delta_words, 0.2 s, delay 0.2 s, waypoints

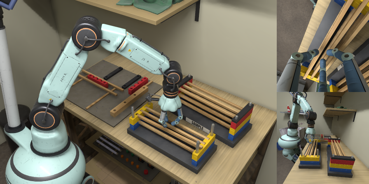R 93 885 917, -4 100 -3, 66 5 75, 25, tips 0 -21 147, 17 10 146, -17 10 147. Base. Camera 1033, -2 61 79, 100 4 0

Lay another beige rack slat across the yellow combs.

R up 7 near 2 tipaway 2 ccw 2 tipright 3 open 3t500500500i502501500m498501500 B500500500
